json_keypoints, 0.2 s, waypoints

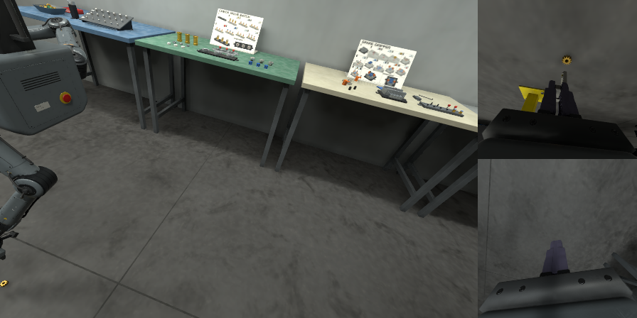R 515 -293 594, 0 0 -100, 51 -86 0, 0. L 76 438 122, 10 42 -90, -99 11 -6, 12. Base. Camera -935 559 1232, 10 -77 -63, -96 -25 16
{"right": {"points": [515.3, -293.2, 714.2, 510.3, -284.5, 594.2, 520.4, -301.7, 594.2]}, "left": {"points": [64.1, 388.2, 230.8, 60.2, 439.8, 121.3, 91.8, 436.3, 123.2]}, "base": [0.0, 0.0, 0.000]}

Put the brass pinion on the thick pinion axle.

{"right": {"points": [515.3, -293.4, 714.3, 510.3, -284.6, 594.3, 520.4, -301.9, 594.3]}, "left": {"points": [62.6, 378.8, 258.6, 64.6, 430.0, 149.6, 84.4, 427.8, 150.8]}}
